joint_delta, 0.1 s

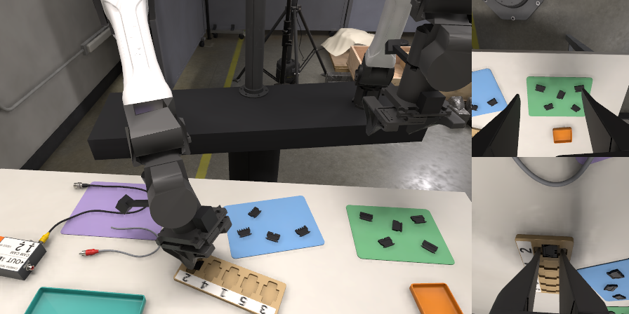R joints 15 35 96 29 75 -40, 488 -171 18, 25 33 -91, -84 55 -4, 24. L joints 16 11 94 73 91 14, 335 212 168, 3 1 -100, 4 100 1, 75. Camera 813 -111 513, -77 5 -64, 7 100 -1

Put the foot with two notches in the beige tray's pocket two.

R503482501513496468500
